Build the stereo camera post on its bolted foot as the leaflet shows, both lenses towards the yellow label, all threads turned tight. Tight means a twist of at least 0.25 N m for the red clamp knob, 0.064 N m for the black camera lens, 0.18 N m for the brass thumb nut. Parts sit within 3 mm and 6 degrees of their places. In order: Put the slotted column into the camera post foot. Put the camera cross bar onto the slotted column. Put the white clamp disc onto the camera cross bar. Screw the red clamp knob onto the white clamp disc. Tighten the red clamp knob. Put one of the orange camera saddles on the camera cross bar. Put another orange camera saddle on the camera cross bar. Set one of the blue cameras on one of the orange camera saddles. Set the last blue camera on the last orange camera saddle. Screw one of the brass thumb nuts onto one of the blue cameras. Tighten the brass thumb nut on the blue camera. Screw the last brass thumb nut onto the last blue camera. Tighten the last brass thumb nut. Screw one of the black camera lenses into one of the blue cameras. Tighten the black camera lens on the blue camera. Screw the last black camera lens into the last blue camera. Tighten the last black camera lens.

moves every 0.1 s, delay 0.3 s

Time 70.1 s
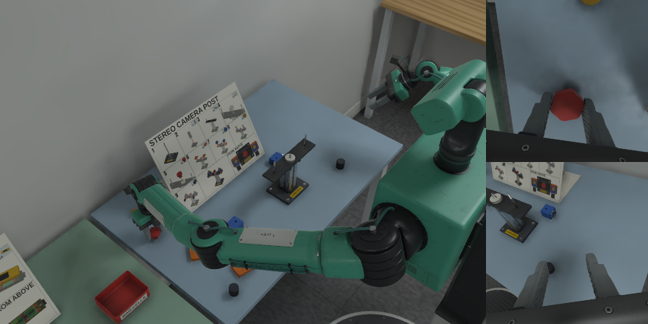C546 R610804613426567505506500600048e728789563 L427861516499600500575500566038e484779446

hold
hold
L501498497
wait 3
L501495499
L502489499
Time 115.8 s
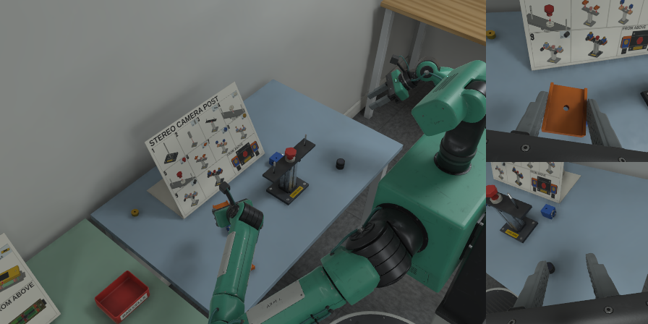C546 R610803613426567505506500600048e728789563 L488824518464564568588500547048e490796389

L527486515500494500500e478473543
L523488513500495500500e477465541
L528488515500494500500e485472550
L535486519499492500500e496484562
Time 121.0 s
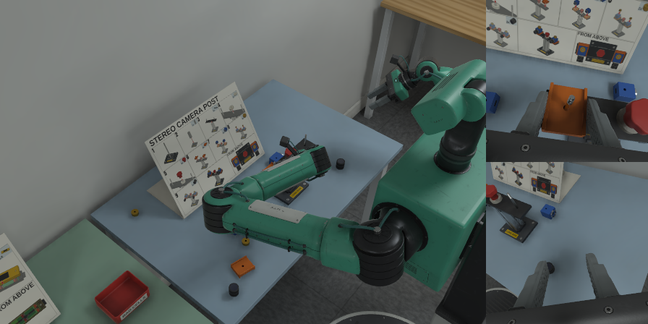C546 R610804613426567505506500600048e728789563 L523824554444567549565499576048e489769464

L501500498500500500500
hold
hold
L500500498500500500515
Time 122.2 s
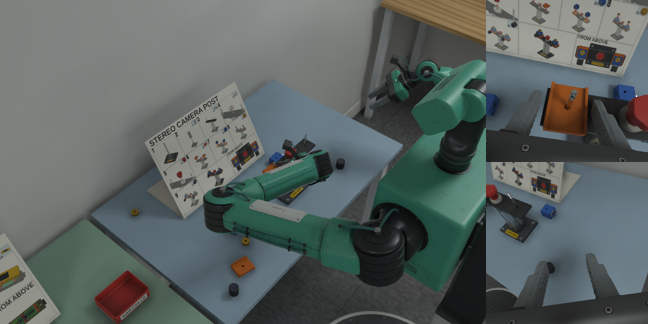C546 R610804613426567505506500600048e728789563 L524824553442564550565499576063e489768465

L503489471501494491504
L490497463502488484500
L480506456502484479500
L475512454501481478500e481515442
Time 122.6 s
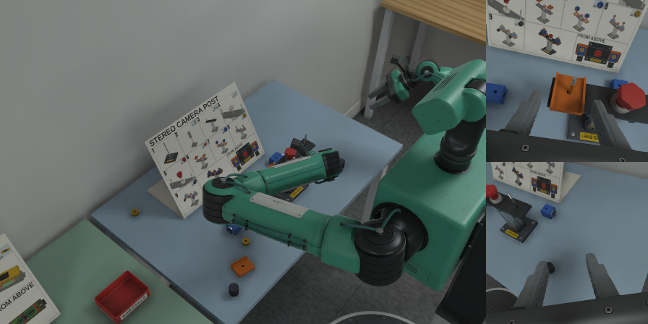C546 R610804613426567504506500600048e728789563 L530817545444566549563496578063e486762463

L475516454500479477500e485513440
L476518455500478478500e490513440
L477521455499478479500e495513441
L477523457497477480500e497508445
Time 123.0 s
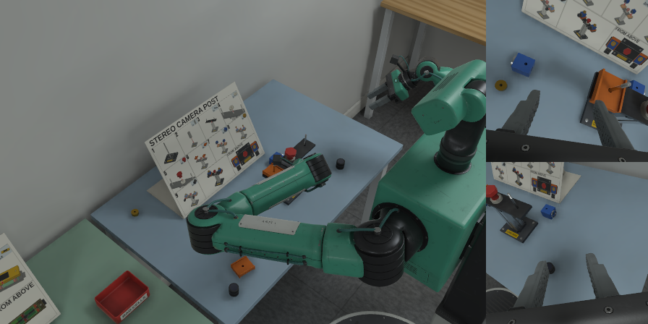C546 R609803612426567505506499600048e728789563 L521820526456581538537478590067e478768438

L477525458496476481500
L479528459495476483500
L480530460494476484500
L482532463493476484500
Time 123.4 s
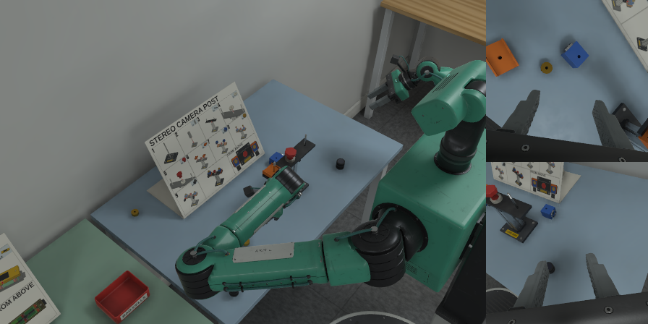C546 R610803613426567505506500600048e728789563 L510830507473594523495475597067e477773413

L485532468492477486500
L489526477493482490500e503503488
L494518486495489494500
L498509493498494498500
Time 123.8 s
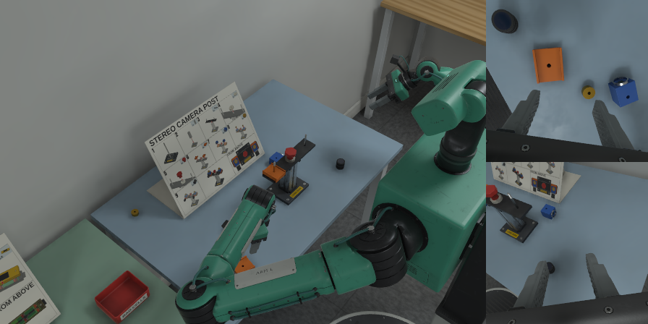C546 R610803612426567505506500600048e728789563 L502844491492599507456490589067e479776398

hold
L500499499500500500500
hold
hold
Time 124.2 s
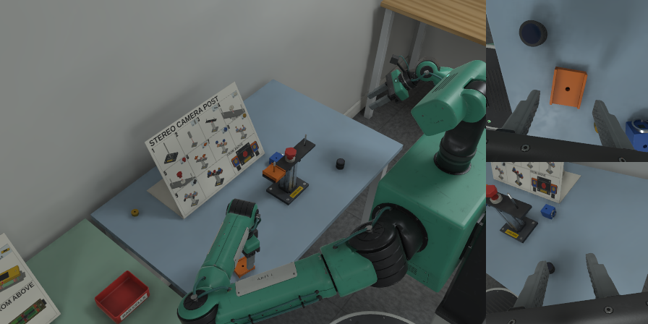C546 R610804613426567505506500600048e728789563 L499851486500600501442499581067e480777396

L500503500
L500509500
L501516500
L501519500
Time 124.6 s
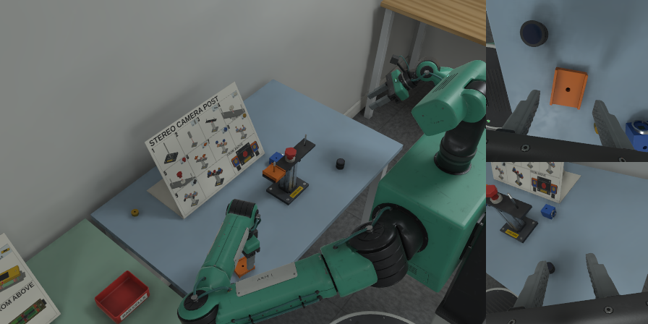C546 R610804613426567505506500600048e728789563 L499851486500600501442499582067e480777397

L500519500
L500516500
L500510500
L500505499
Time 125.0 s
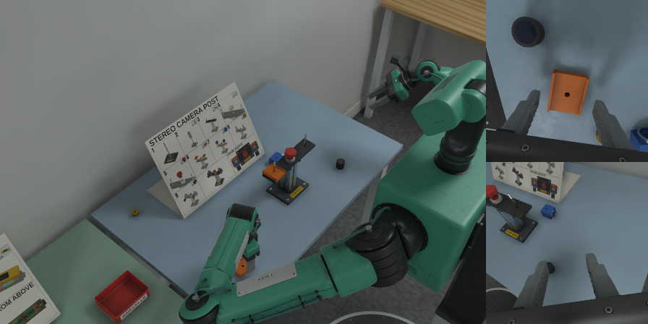C546 R610803613426567505506500600048e728789563 L499859486500600500442500582067e481781398

hold
L501500499
L501500499500501500460
L500499499500501500460
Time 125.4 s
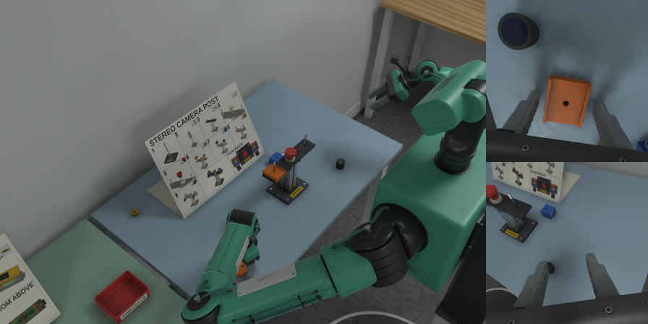C546 R610803613426567505506500600048e728789563 L499863486500600501442499582067e481782399

L500499499500500500460
L500499499500500500460
L500499499500500500490
L500499499500500500490
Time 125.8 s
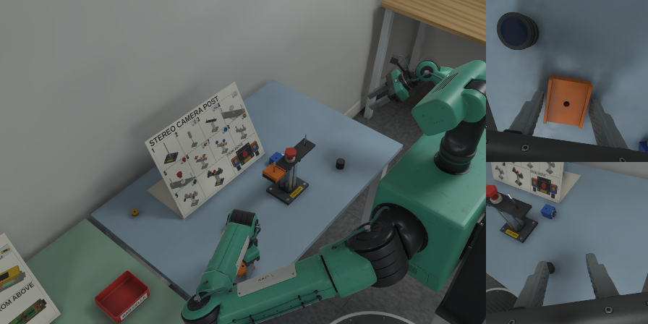C546 R610804613426567505506500600048e728789563 L499863486500600500443499582048e481782399

L500499499501500500490
hold
hold
hold
hold
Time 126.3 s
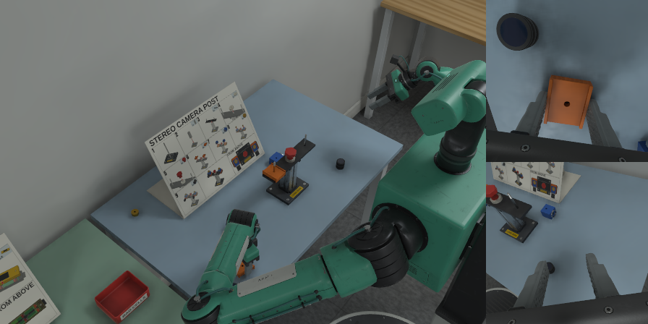C546 R610803613426567505506500600048e728789563 L499863486500600501443499582048e481782398

L501496499
L502490499
L505481500500502500500
L511473501499506500500
L519467505500510500500e494488510
L526463511500513500500
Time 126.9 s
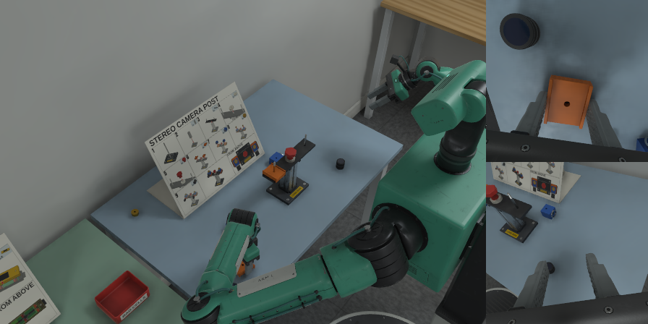C546 R610803613426567505506500600048e728789563 L499860486500600501443499582048e481781398

L529464517500514500500
L530466522500515500500
L530468526500516500500
L529471530500515500500
